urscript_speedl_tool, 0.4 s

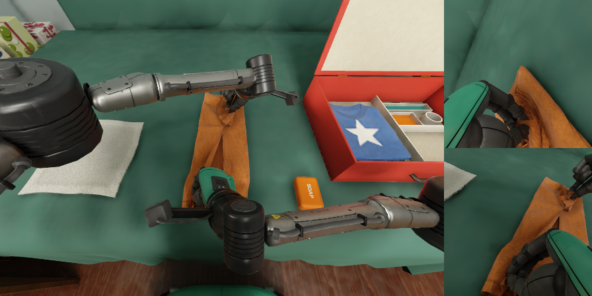R -58 406 136, -37 93 1, 2 0 100, 0, tips 16 44 122, 23 56 125, 6 53 123, -10 43 56, -22 42 51. L 26 391 411, -37 93 2, -8 -1 -100, 0, tips 19 -46 122, 23 -60 126, 6 -52 123, -10 -43 56, -22 -42 51. Base. Head 0 27. Camera 435, 0 83 56, 100 0 0

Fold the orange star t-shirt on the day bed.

speedl(in_tool([-0.008, 0.000, 0.008, 0.00, 0.04, 0.00]), a=5) # right
rq_move(255) # right
set_thumb([0.000, 0.000, 0.000]) # right
set_index([0.000, 0.000, 0.000]) # right
set_middle([0.000, 0.000, 0.000]) # right
set_ring([0.000, 0.000, 0.000]) # right
set_little([0.000, 0.000, 0.000]) # right
speedl(in_tool([0.024, -0.001, 0.021, 0.02, -0.03, 0.06]), a=5) # left
rq_move(255) # left
set_thumb([0.000, 0.000, 0.000]) # left
set_index([0.000, 0.000, 0.000]) # left
set_middle([0.000, 0.000, 0.000]) # left
set_ring([0.000, 0.000, 0.000]) # left
set_little([0.000, 0.000, 0.000]) # left
set_base([0.000, 0.000, 0.000])
set_head([0.00, 0.00])
